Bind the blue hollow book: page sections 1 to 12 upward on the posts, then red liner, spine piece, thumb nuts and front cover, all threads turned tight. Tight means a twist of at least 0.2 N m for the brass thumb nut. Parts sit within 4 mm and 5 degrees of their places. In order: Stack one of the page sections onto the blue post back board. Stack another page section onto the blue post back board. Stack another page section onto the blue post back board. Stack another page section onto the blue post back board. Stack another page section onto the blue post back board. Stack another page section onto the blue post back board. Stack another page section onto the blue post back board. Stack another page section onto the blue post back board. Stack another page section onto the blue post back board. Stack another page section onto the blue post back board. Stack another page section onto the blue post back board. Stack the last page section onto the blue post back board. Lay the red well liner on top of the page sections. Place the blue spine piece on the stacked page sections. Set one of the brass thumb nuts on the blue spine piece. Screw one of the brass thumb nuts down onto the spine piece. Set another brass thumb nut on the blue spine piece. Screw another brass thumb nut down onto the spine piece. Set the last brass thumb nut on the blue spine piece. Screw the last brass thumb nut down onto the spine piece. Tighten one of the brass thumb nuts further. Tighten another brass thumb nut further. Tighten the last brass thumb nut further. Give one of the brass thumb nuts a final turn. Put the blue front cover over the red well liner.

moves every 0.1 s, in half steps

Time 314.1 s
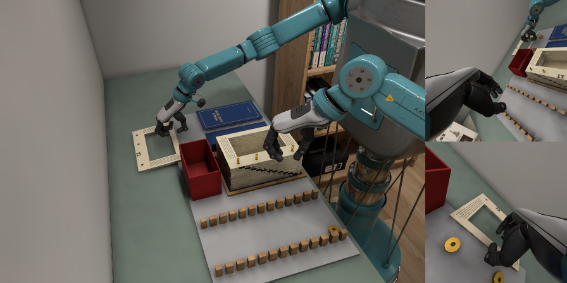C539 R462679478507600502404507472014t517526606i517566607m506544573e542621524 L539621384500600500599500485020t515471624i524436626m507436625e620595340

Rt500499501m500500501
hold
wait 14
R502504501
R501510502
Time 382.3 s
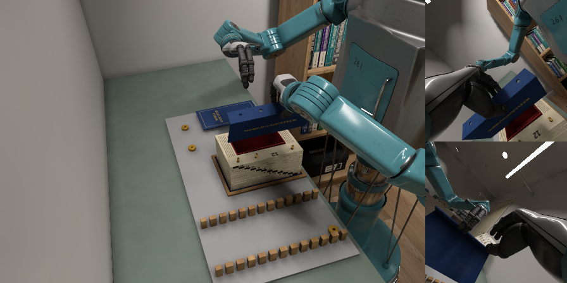C539 R522611446510562422507421439020t515529624i523565626m506564626e552632548 L542621428491590542522543412029t515475624i524431626m506431625e605615353

R489496549525528501500 L496522499462496495500
R487496548525528499500 L496522499462496495500
R488496546525528499500 L496524499464496493500
R488496546526528497500 L496526501466498494500
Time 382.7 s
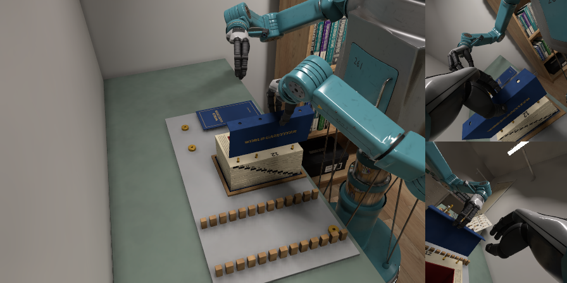C539 R518611458493577437491436423020t515529624i523565626m506564626e552622562 L541627427495599512526513404029t515475624i524431626m506431625e599608354

R488496546526528496500 L496530499470498495500
R485496548526526496500 L498538499480498496500
R486498546525526493500 L500548500490498499500
R486498546525528493500 L500558500
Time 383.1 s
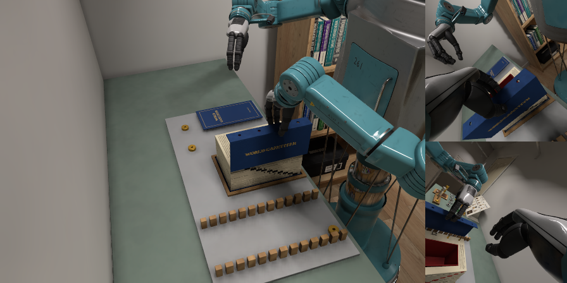C539 R515611469485588455473452416020t515529624i523564626m506564626e553613570 L541636426497600499528500404029t515475624i524431626m506431625e596608357

R486498546524528491500 L500562500
R486498546524528489500 L499564502
R484498547524528489500 L499562504
R484498547522528488500 L498552508e505516506
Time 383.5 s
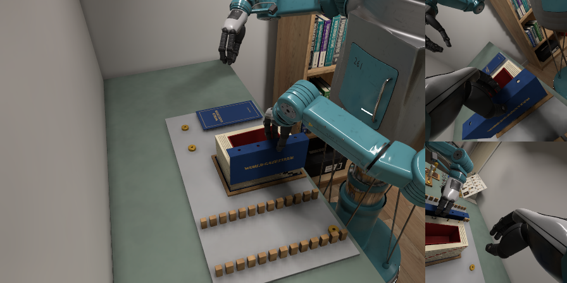C539 R512611480485595474452470418020t515529624i523564626m506564626e552606573 L541649427497600499528500404029t515475624i524431626m506431625e598614357

R484498545523528486500 L497542511
R484498547523528486500 L497524511
R482498545521528486500 L498512508
R482498545519526485500 L499502502
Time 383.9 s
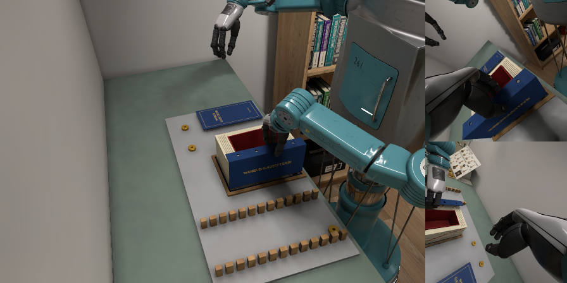C539 R509611490492599492433488426020t515529624i523564626m506564626e551601573 L540654429496600499528500404029t515475624i524431626m506431625e598616359

R485500542517524484500
R491500531512518487500
R494498519507512492500
hold
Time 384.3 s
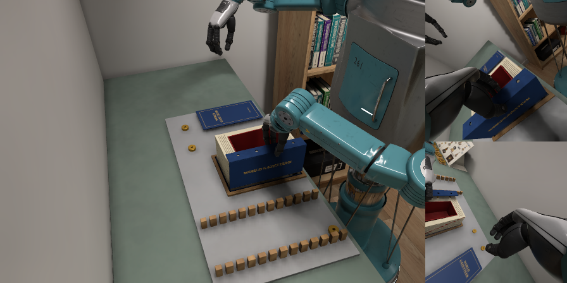C539 R507611497500600499425500434020t515529624i523564626m506564626e549598572 L540654429496600499528500404029t515475624i524431626m506431625e598616358

R499500502
Lt500482495
hold
hold
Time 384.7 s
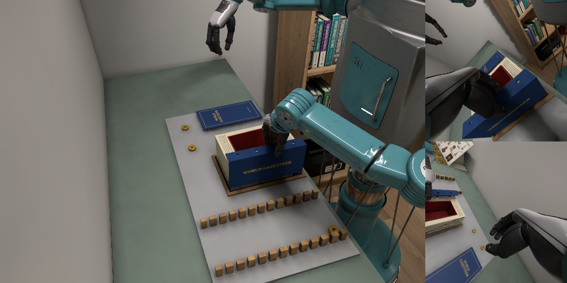C539 R507611497500600500425500434020t515529624i523564626m506564626e549598572 L540654429496600499528500404029t514475624i524431626m506431625e598616358

L500500500
L500502500501502498500
L499502502
L498502501501502498500
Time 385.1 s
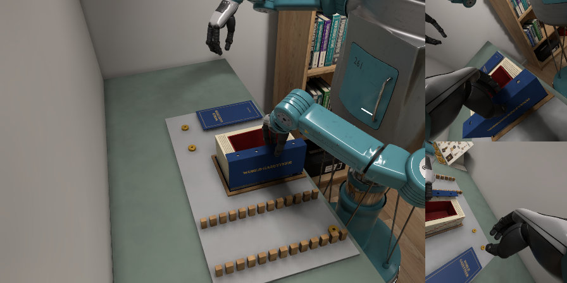C539 R507611497500600500425500434020t515529624i523564626m506564626e549598572 L540654429498600500527500404029t514475624i524431626m506431625e598616359

hold
hold
hold
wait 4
L499500502502500499500
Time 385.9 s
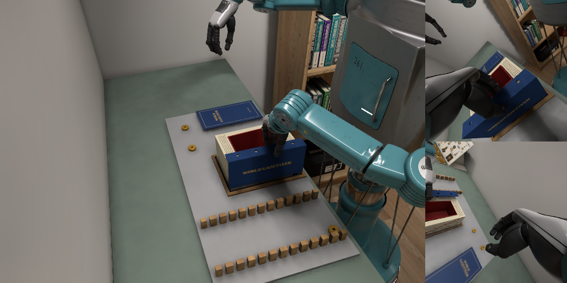C539 R507611497500600499425500434020t515529624i523564626m506564626e549598572 L540654429498600500526501404029t514475624i524431626m506431625e598616359

Lt502482495
L502500501502498501500
L502500501502496501500
R500500500
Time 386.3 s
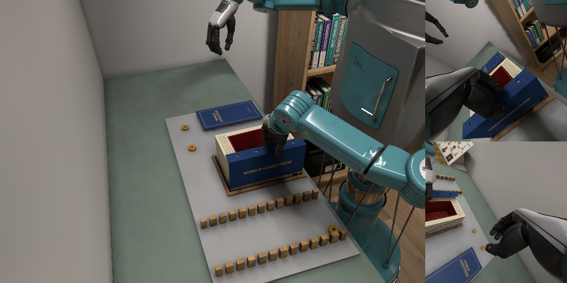C539 R507611497500600499425500434020t515529624i523564626m506564626e549598572 L540655429498600502528502404029t515476624i524431626m506431625e598617359

L500500500502500501500
hold
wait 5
L500500500
L500502500
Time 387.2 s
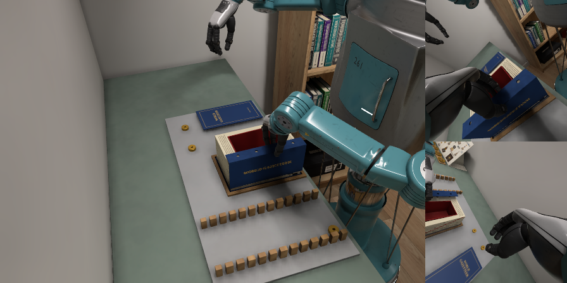C539 R507611497500600499425500434020t515529624i523564626m506564626e549598572 L540655429498600502528503404029t515476624i524431626m506431625e599617359

hold
L500506500
L500508500
L500512500
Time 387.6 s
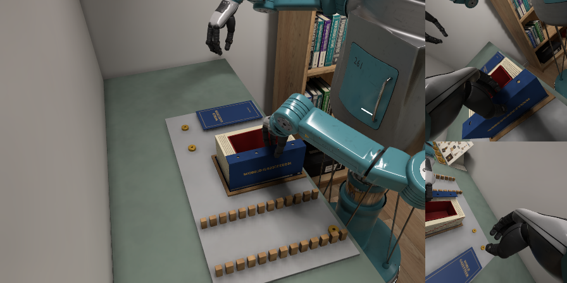C539 R507611497500600499425500434020t515529624i523564626m506564626e549598572 L540656429498600502528503404029t515476624i524431626m506431625e599618359

L500510500
L500508500
hold
hold
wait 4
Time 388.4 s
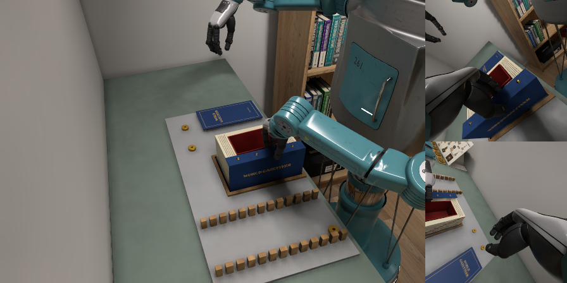C539 R507611497500600499425500434020t515529624i523564626m506564626e549598572 L540658429498600502528503404029t515476624i524431626m506431625e599618359

R490510499502498501500t500495500i500505500m500506500 Lt502484497m500509497
R477524499502496501500t500490500i500510500m500511500 L498500499t502486497i499508498m500508497
R459544498500492500500 L498502499t502487498i499507498
R442558499498488499500 L498504499t501490498i500505498m500505498
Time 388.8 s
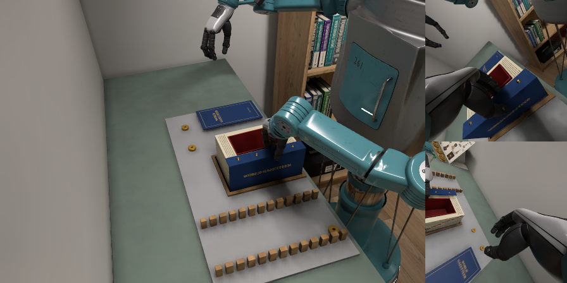C539 R504614497500600500426500433033t515523624i523571626m507571626e549600571 L540658429498600503528503404030t515476625i523432625m507432625e599618359

R432568498500486500500 Lt500496500i500502500m500502500
R428572497500486500500 Lt500500499i500499500m500499500
R426574496499486502500 Lt500501499i500498500m500498500
R425574498499486502500 Lt500501500i500498500m500498500
